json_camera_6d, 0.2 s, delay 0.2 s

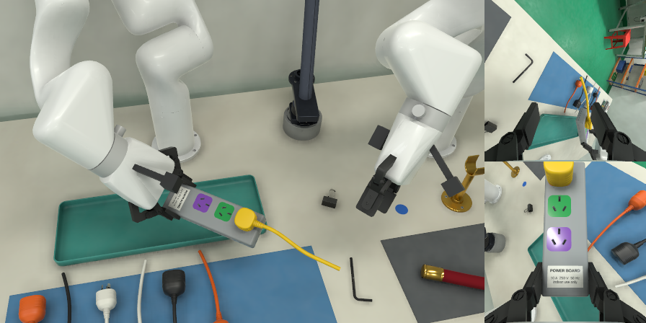R -125 67 865, 63 48 61, -41 87 -27, 59. L 227 69 776, -41 88 22, -52 -3 -86, 74. Camera 848, 0 -67 -74
{"right": {"position": [-0.125, 0.067, 0.865], "rotation": [0.661, 0.083, -0.745, -0.412, 0.871, -0.268], "gripper": 0.059}, "left": {"position": [0.227, 0.069, 0.776], "rotation": [0.749, 0.467, -0.470, -0.517, -0.032, -0.856], "gripper": 0.074}}

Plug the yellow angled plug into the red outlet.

{"right": {"position": [-0.237, 0.069, 0.902], "rotation": [0.832, -0.265, -0.487, -0.061, 0.829, -0.556], "gripper": 0.050}, "left": {"position": [0.255, 0.061, 0.782], "rotation": [0.764, 0.422, -0.487, -0.561, 0.063, -0.826], "gripper": 0.074}}
